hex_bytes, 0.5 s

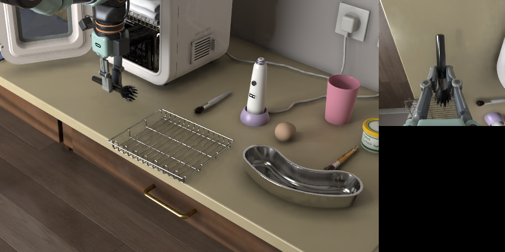R -154 715 1301, 0 100 1, 69 -1 73, 16. Camera 778, 2 54 84, 100 -4 0

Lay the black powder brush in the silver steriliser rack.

26475C665800800800FFF
